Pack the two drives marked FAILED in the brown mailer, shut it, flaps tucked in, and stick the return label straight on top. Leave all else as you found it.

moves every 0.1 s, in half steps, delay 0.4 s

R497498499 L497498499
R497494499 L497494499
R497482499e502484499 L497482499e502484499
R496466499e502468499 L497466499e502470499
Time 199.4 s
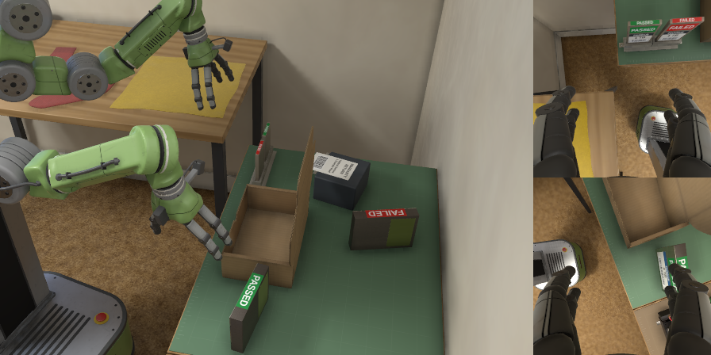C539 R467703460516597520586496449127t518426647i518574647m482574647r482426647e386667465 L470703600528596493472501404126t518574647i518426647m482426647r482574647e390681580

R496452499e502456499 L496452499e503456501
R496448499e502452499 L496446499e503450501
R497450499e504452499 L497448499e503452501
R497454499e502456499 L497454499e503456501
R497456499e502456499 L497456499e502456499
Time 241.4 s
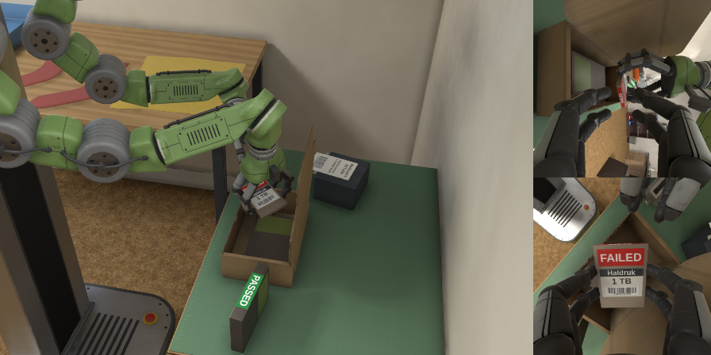C539 R503713499503599515577488562064t518460646i518539646m482539647r482460646e426666478 L495707525521531407477409465030t518523646i518477646m482476646r482524646e407677569

R506544494488452502500 L504494511525532446500
R504552494492458507500 L505494509525532446500
R503554497495464508500 L507494508526532448500
R501550497496474508500 L507496508526532448500
R500542500498484507500 L509492507526532448500
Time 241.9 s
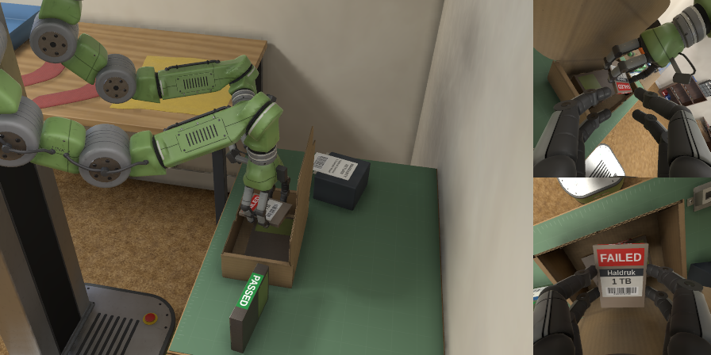C539 R505720496506600503540495591064t518460646i518539646m482539647r482460646e427670480 L496706528513543410428442462031t518524646i518477646m482476646r482524646e412677570

R498532501 L511492507524532449500
R497522499t500518497i500469492m500470493r500533492 L513490508522534449500
R497514499t500506500i500489499m500489499r500512499 L513490508522536449500
R497508499t500499500i500501500m500501500r500499500 L516488509524536449500
Rt500499500i500501500m500501500r500499500 L520488508523538451500
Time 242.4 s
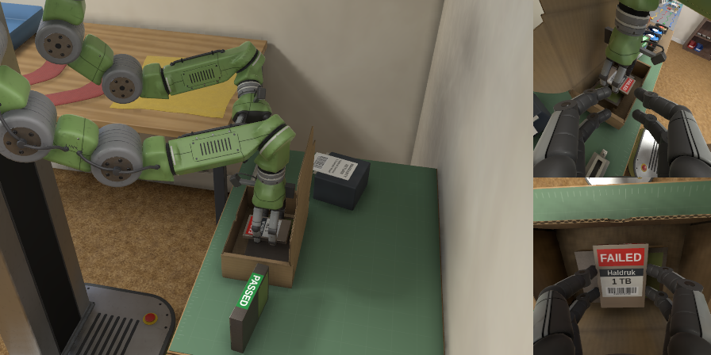C539 R506733496498600500521500598064t518460646i518539646m482539647r482460646e431670481 L499705531512557419402492480031t518524646i518477646m482476646r482524646e416678570

Rt500499500i500502500m500502500r500499500 L522488507521538452500
Rt500498500i500502500m500502500r500498500 L524486506521540452500
R497502499t500495500i500506500m500506500r500495500 L524484506522540454500
R497490499t500491500i500511500m500512500r500489500 L526480508522542454500
R495472498500498500500t500503500i500498500m500501500r500499501 L526480508520542455500
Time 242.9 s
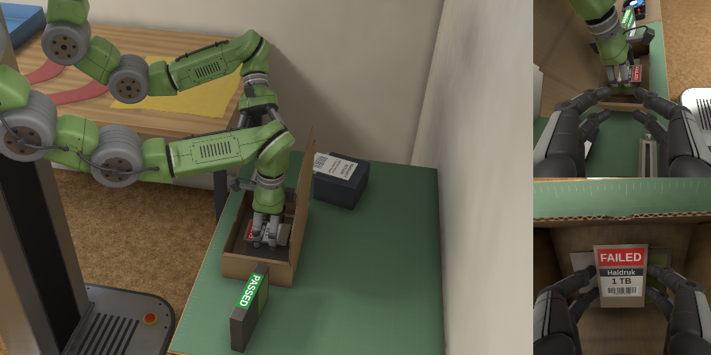C539 R506735496499600500521500598069t518457647i518542646m482541646r482458646e431670481 L504703534514567427409537517031t518524646i518477646m482476646r482524646e421678570

R494450489503494497500t500512500i500488500m500500501r500501500 L526480508520544456500
R490436478506488494500i500488500m500499500r500501500 L525478506520546456500
R484434461509478490500t500511500i500488500m500502500 L527476505519546459500
R479438448512470487500t500512500i500488500 L529476504519548459500
R476448432514466484500t500512500i500488500 L529478504519548459500
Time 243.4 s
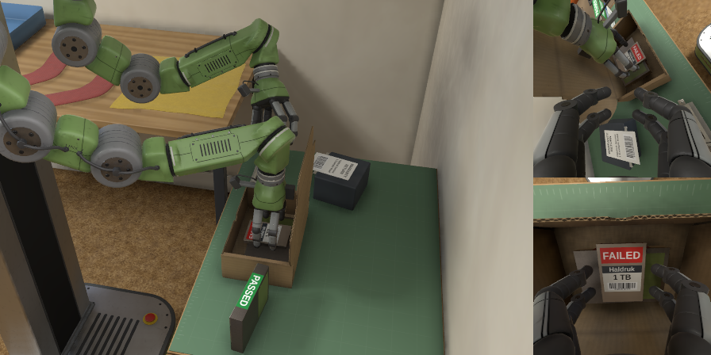C539 R506730495500600501519499598071t518457647i518543647m482547647r482453647e430670480 L512699536517574435445562556031t518524646i518477646m482476646r482524646e428677570

R474454422515464482500t500503499i500495499m500492500r500509500 L529478502518548462500
R474460416514466480500t500510496i500483495m500475497r500525497 L529480502517550464500
R476462415512468479500t500502500i500497500m500496500r500504500 L529480502517552464500
R481466413509468478500m500498500r500502500 L526482501517552464500
R488468415509468478500m500499501r500501501 L523484500518552466500
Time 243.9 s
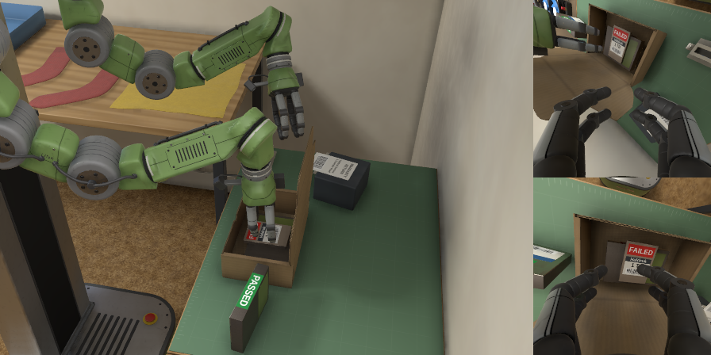C539 R502714481512598514491487599037t518474647i518527647m482547647r482453646e420673471 L520693538518578440500561580031t518524646i518477646m482476646r482524646e438674570

R499470420509468478500m500489501r500511501 L523484498516554467500
R508472423510468475500m500488500r500512500 L522488496514556469500
R518474432509468473500t500505499i500493498m500494499r500506499 L519492495515556471500
R523476441511466473500t500514496i500481494m500484495r500516495 L516494492516556473500
R530482453511464473500t500499500i500501500m500499500r500501500 L514500491515558476500
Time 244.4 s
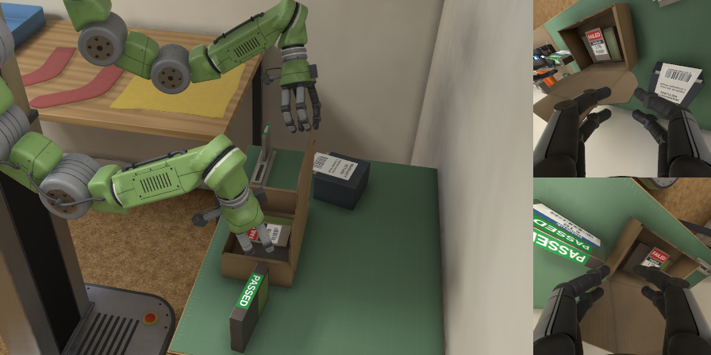C539 R499705459525592529460483590032t518476647i518523646m482533647r482467647e414675461 L528689538515582445555540573031t518524646i518477646m482476646r482524646e448669570

R534488464511462473500i500507502m500499501r500500501 L510504488516558479500
R537494478512462474500m500504502 L506506487517556481500
R535498490512460474500 L503508486515552482500
R529504498511462477500 L500510489512544485500
R523506504510468480500 L499508492509532490500
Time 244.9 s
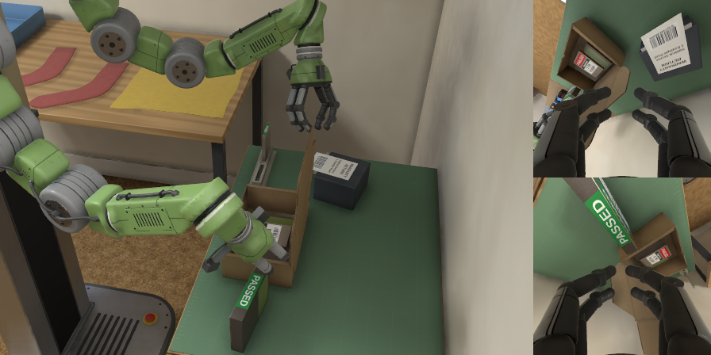C539 R506700445534581549429488570023t518479646i518518645m482523646r482478646e420672450 L532689536506587451592515536031t518524646i518477646m482476646r482524646e457664567

R515506505506478487500 L496502495507518495500
R506504506504488492500 L496500499503508497500
R500500506501494496500
hold
hold
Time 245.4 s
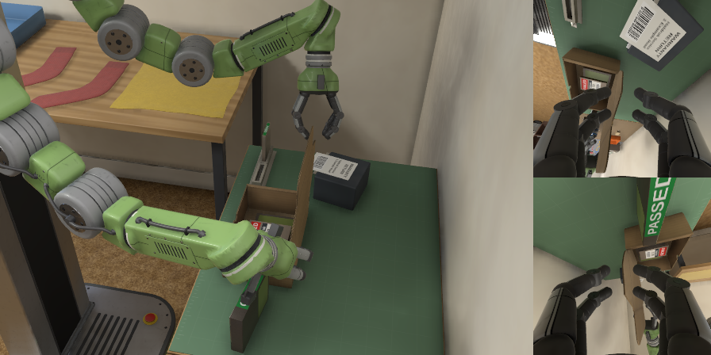C539 R514701444529569566410497544032t518476646i518523647m482524646r482477646e429666442 L533692533499591459600502503031t518524646i518477646m482476646r482524646e461661564

L498498501
R498500501
R499504504 L497504499
R500508511t500502500i500497500m500498500r500502500 L496512495t500498500i500502500m500502500r500498500
R501516521t500505500i500495500m500496500r500504500 L494524489t500496500i500504500m500505500r500496500
R505524530m500496500 L493532486t500496500
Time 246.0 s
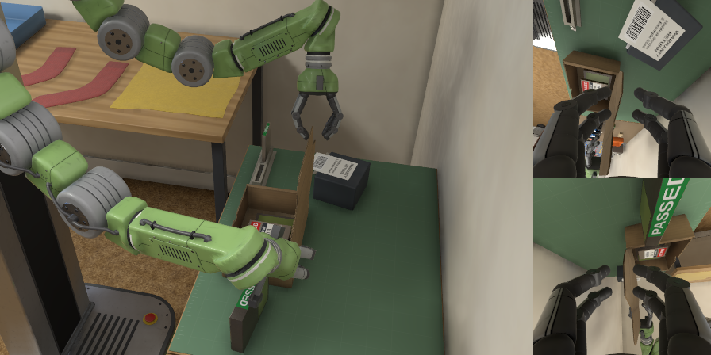C539 R514701445529568567409498541032t518476646i518523647m482524646r482477646e430666442 L533692533500591459600501502031t518524646i518477646m482476646r482524646e461662564

R505526532t500504500i500495500m500496500r500504500 L493536486t500496500i500504500m500505500r500496500
R505524530t500504500i500495500m500496500r500504500 L493534488t500496500i500504500m500505500r500496500
R502518523t500504500i500495500m500496500r500504500 L495524491t500496500i500504500m500505500
R499512515t500504500i500495500m500496500r500504500 L495516493t500496500i500504500m500505500r500496500
R498506507t500504500i500495500m500496500r500504500 Lt500496500i500504500m500505500r500496500
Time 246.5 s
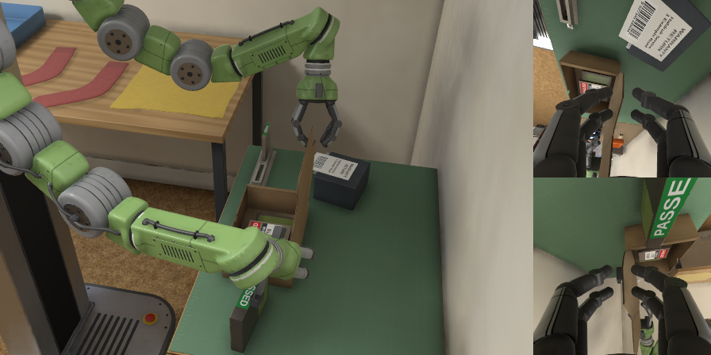C539 R516706450529568567409498541023t518481646i518519647m482520646r482480646e429668445 L532698531499591459600502502024t518520646i518480646m482480646r482520646e459665562

R498500505t500504500i500495500m500496500r500504500 Lt500496500i500504500m500505500
Rt500504500i500495500m500496500r500504500 Lt500496500i500504500m500505500r500496500
R496498501500502500500t500504500i500495500m500496500r500504500 L496498501500498500500t500496501i500504501m500500499r500496501
R492498503500510500500t500499500i500495500m500496500r500504500 L494498500500492500500t500501500i500504500m500500499
R487498505498520501500t500499500i500495500m500495500r500504500 L489500500500482500500i500505500r500496500
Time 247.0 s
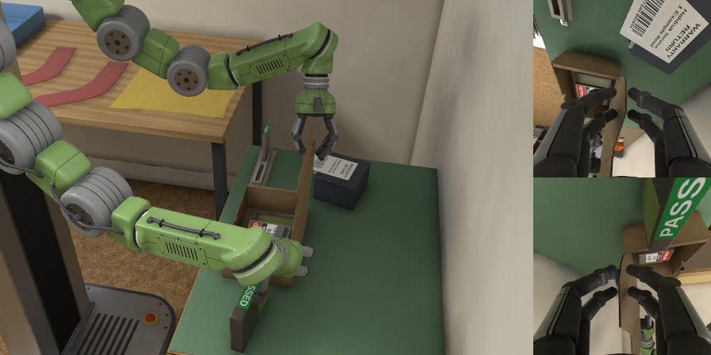C539 R516710454529568567409498541010t518487646i518512647m482515646r482485646e429670447 L532703529500591459600501502012t518514646i518486646m482487647r482515646e458667562

R482498509498530501500m500501500r500504500 L481498500500470500500i500506500r500494500
R477498513499538498500m500501500r500504501 L477496502502462499500m500499500r500494500
R476498515499544498500r500504501 L474498499502458499500i500504500r500495500
R477498519500544500500t500509496i500489494m500486494r500510495 L475498496500456500500t500490496i500510494m500512495r500490494
R480498520500544500500t500518492i500478487m500475488r500520488 L476498494500454500500t500481492i500521487m500524489r500480487
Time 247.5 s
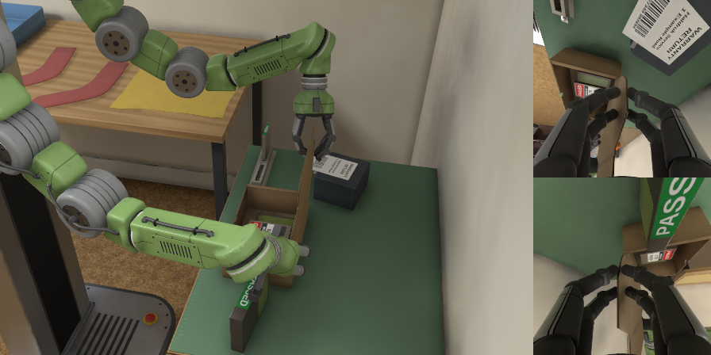C539 R515710454535569563414498550003t518487647i518505647m482510647r482491646e422675450 L531703528503591460599501511006t518514647i518491647m482487646r482510647e454670562

R483500523499546498500t500525487i500471480m500467481r500528480 L478498491499454498500t500475487i500527481m500532482r500474481
R484498525499550498500i500473482m500469482 L478498487499452498500t500477488i500524484m500530483r500475483
R484498527501552497500i500474483m500471483 L477498485499448498500m500528484r500474483
R487500528501556496500 L478498480499444498500
R490500531501558496500m500473484 L479498478497444497500m500526485
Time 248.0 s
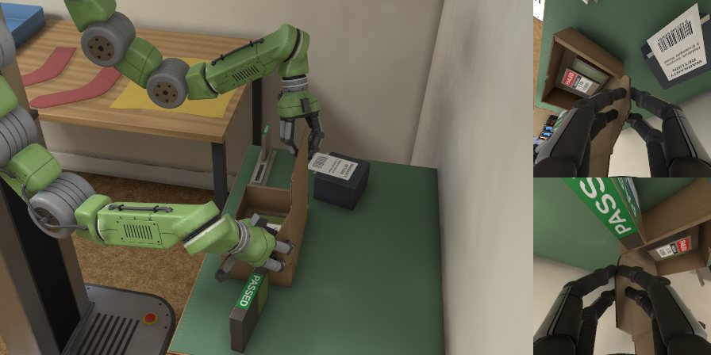C539 R510710458557569544440499580000t519487647i518501645m482509646r482495646e403684461 L526703528519592465587501549000t519513646i518499644m482489645r482503645e442677561

R493500532501558496500 L480498475496444495500
R497500533500558494500 L482500474496442495500
R498502530501554491500 L484500474496444495500
R498502529502548487500 L485500476495450491500m500523486r500473483
R496506523500536483500 L481504481495464485500
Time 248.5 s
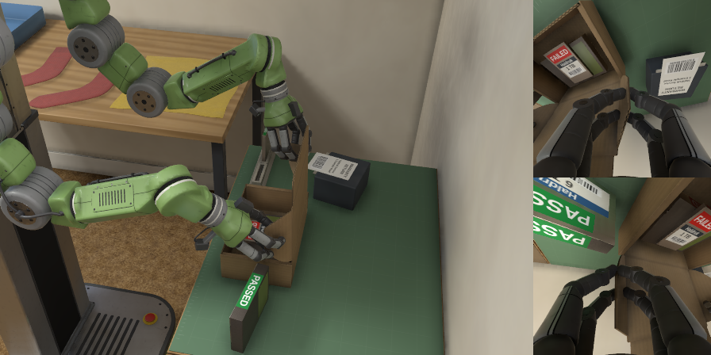C539 R507710463572568510486500599000t519488646i518501645m482506645r482494646e387687470 L521703525535591479553499585000t519512646i518499644m482492645r482505645e432681558

R492510518496524478500 L476508487493478481500
R486514514494510470500m500476485r500529481 L471514496492492473500
R482518509492500465500 L468520499492500467500
R479522506490494461500 L465524502495506462500
R480524503488492460500m500476486r500531481 L467528503496510459500
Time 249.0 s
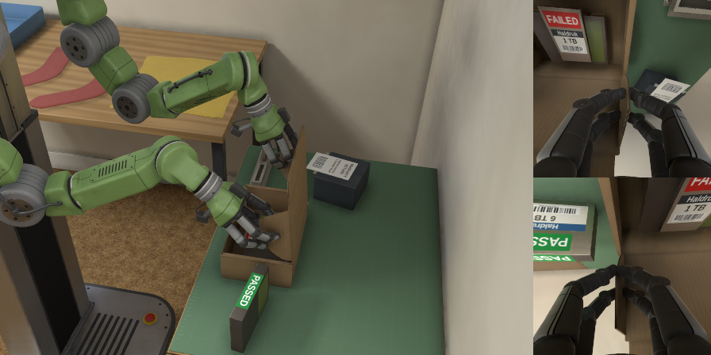C539 R506711468576561478529499596000t519488646i518501645m482506645r482493646e382688471 L518704521549587494511500599000t519512646i518499644m482493644r482506645e423684556

R482524502488490462500 L470530506497512461500
R484524504488488466500r500532480 L474528505498512465500m500522487r500471482
R491518503489490474500 L480522503499510473500r500470481
R496512506492492484500 L486516503500508483500i500524485r500471482
R498506505r500531480 L492510501501504491500
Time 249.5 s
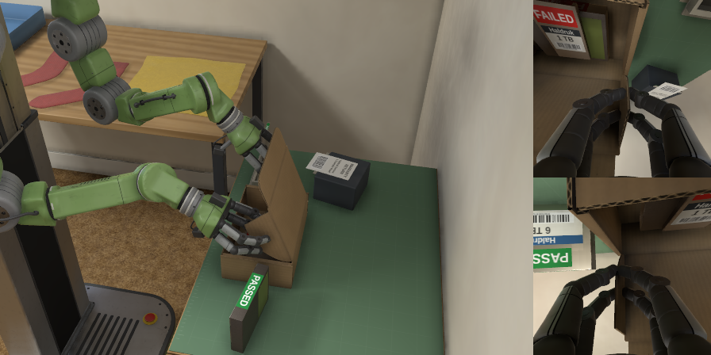C539 R501716468591533474528497596000t519488646i518501645m482505645r482492646e368690468 L511709522574567489512503599000t519512646i518499644m482493644r482506645e399691568

Lt499482490
hold
hold
Lt500491496i500514493m500512494r500484492
L496504499t501500500i500501500m500501500r500499500
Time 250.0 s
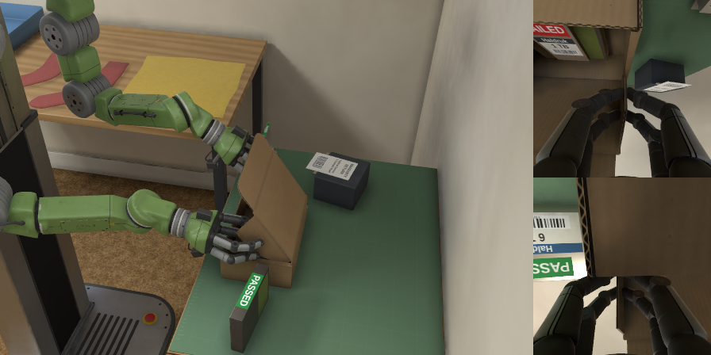C539 R499719469596517479522498598000t519489646i518502645m482505645r482492647e365691468 L508712523583553484518502598000t519510645i518497644m482493644r482506645e391691574

Lt500501500i500499500m500499500r500501500
L496502501t500501500i500499500m500498500r500501500
R501500502 L484494504t500501499i500498499m500498499r500501499
L469482507t500502499i500498500m500497500r500501499
L448468510498500501500t500503499i500496500m500496500r500503499
L436460512496496501500t500502500i500498500m500498500r500502499
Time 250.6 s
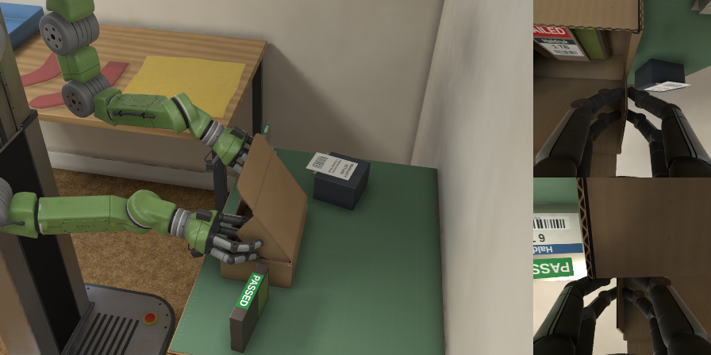C539 R499719469596517479522498598000t519489646i518502645m482505645r482492647e365691468 L507712523583553484518501598001t519512646i518495645m482492645r482509646e391691574

L441460508488488507500t500508501i500487501m500491501r500511500
Rt499521489i501472482m501478487 L454464502477480513500t499514502i500482502m500485502r500516501
L465470491468474518500t499518501i500477502m500480502r500519501
L471474485463470520500t500518501i500479501m500480501r500519501
L475474477461468521500t500511500i500485500
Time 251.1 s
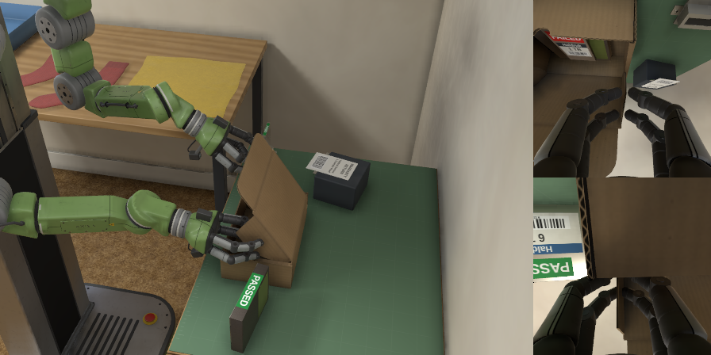C539 R499719469596516479522498598000t519489646i518502645m482505645r482492647e365691468 L495704525583554485514506599010t519517645i518490645m482487645r482513645e384688581

Ri501472482m501478487r501532479 L475472473461468521500t500505500
L478470470463468520500
L480470467463468520500
L481470466463468520500m500499500
L484472467463466520500
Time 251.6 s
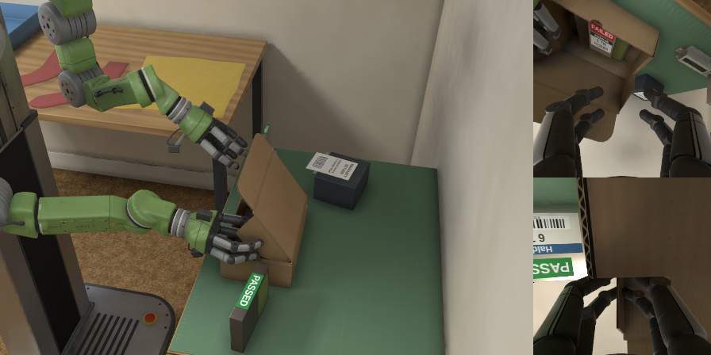C539 R499719469596517479522498598000t519489646i518502645m482505645r482492646e365691468 L487697520576563486485538591059t519538647i518463647m482464646r482537647e389688579

L488470466465464521500
L491472469465464521500
L498472471467462520500
L504474475470460522500
L512476481471460521500
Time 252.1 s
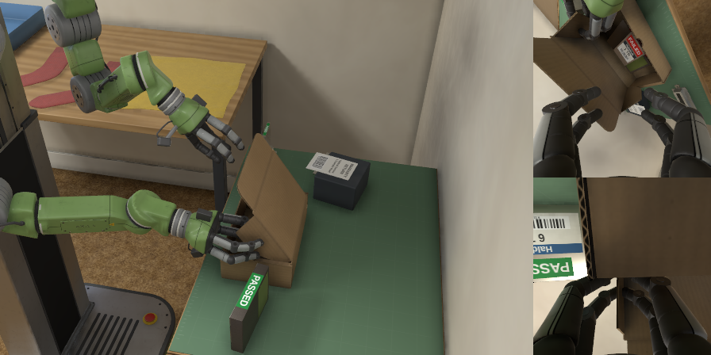C539 R499719469596517479522498598000t519489646i518502645m482505645r482492646e365691468 L482690511568572486451559564060t518538647i518462646m482462646r482538647e399687570

L520478484475462520500
L528486488482472515500
L535494490488484509500
L531510493495492504500
L525524497
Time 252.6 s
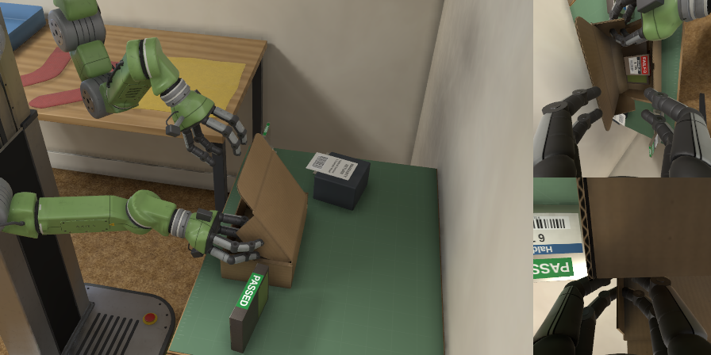C539 R499719469596517479522498598000t519490646i518502645m482505645r482492646e365691468 L484684505559580489424560525060t518538647i518462646m482462646r482538647e409682558

L504532501499500498500
L489532504498500494500
L479530506
L477528506500502494500
L481530507500502494500e473518525
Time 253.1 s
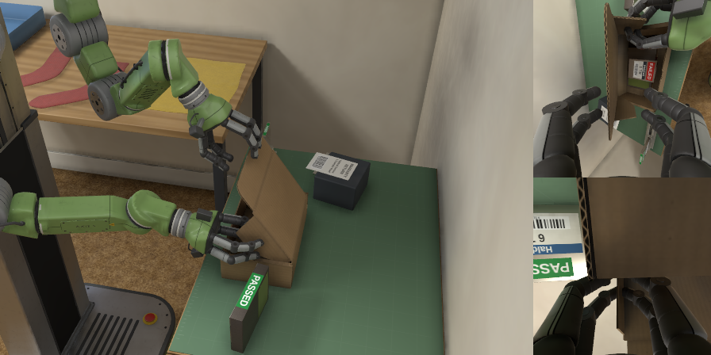C539 R499719469596517479522498598000t519490646i518502645m482505645r482492646e365691468 L490687503556582489420557516060t518538647i518462646m482462646r482538647e412681555

Re500502500 L485532505498500494500e478518523
L489534504499500496500i500504500m500503500
L492536503501500496500m500505500
L494538502501500496500i500507501m500507501
L498538501
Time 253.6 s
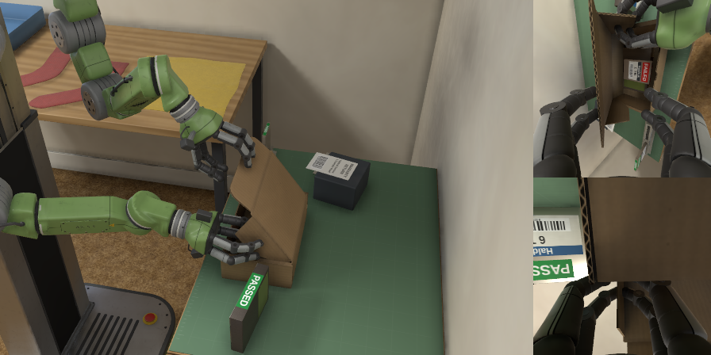C539 R499720469596517479522499598000t519490646i518503646m482505645r482492646e365692468 L486694504561578488423562515064t518538647i518458646m482458646r482538647e406686562

Ri501471481m501478488r501531480 L503536501499500498500i500508500m500508500
L506534500499500498500i500507500m500507500
L506530500501502497500i500506500
Ri501471481m501478487r501531479 L506522500i500506500
L503514501501500502500m500505500
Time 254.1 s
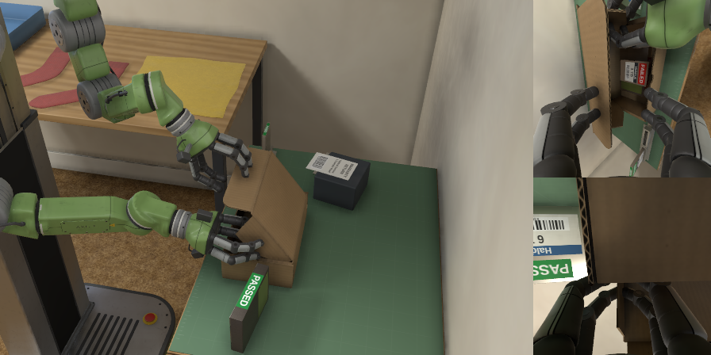C539 R500719469596516479522499598000t519490646i518502646m482505645r482493646e366692468 L486702504565575487426566514062t518538647i518461647m482461647r482538647e402688566

L501510502
hold
hold
Rt499519490i501472482m501479488r501530481
Rt500510496i501486493m501489495r501515493 Li500505499
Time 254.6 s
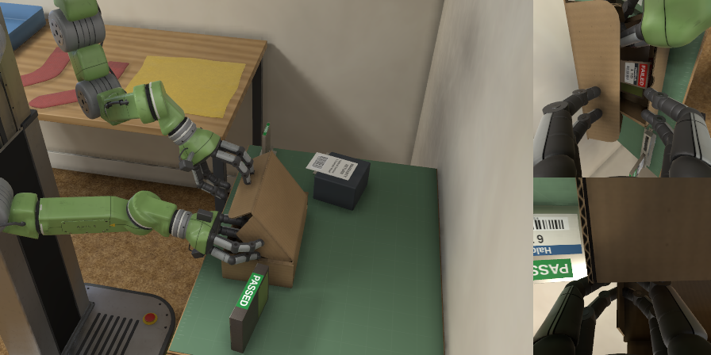C539 R500719469596516479522499598000t519490646i518503646m482505645r482493646e366692468 L487705504567573487428568514060t518538647i518462647m482462647r482538647e401688568

R496498501t500499500i500499500m500499500r500501500
Ri500501500m500501500r500499500
Rt500499500i500501500m500501500r500499500 Li500502500m500504500
R488496502t500499499i500501499m500502499r500499499 Li500498501
R472496506t500497499i500502499m500503499r500498499 Li500496501
R444494510t500492500i500513500m500509500r500492499 Li500495501
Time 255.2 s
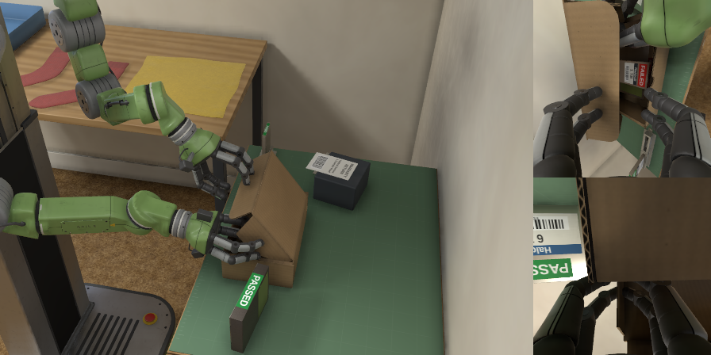C539 R499719469596516479522499598000t519488646i518504646m482506646r482491647e365692468 L487705504567573487428568514056t518538647i518466646m482462647r482538647e401688568

R423488511m500509501r500491500 Li500494501
R417484506501502504500t500497501r500494500
R423480500501504508500t500501501m500504501 Li500495500m500503500
R439476490501506515500t500502500
R456472480502508518500t500502500i500498500m500498500r500502500
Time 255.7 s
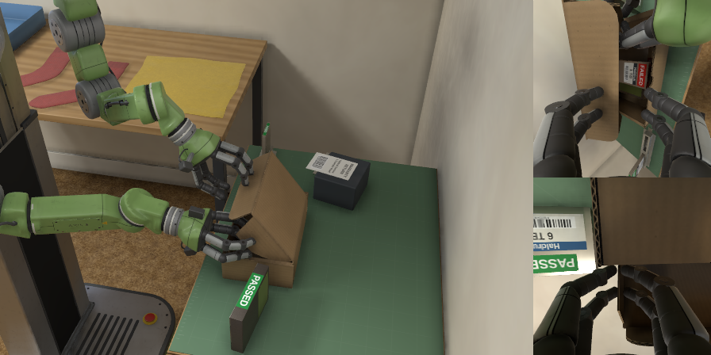C539 R491718470596516479522499598013t519482646i518511646m482512645r482486646e356689464 L487706504566574487428568514057t518538647i518465646m482463647r482538647e401688568

R473470473502508523500t500503499i500497499m500496499r500503499 Li500501500
R483466472501506525500t500508497i500488496m500488496r500511496 Li500502500
R497462474501504525500t500502500i500498500m500499500r500502500
R509460473498502524500t500504499i500494498m500494498r500506499 Lm500502500
R527458473498500524500t500498501i500504502m500505502r500496502 Li500501500
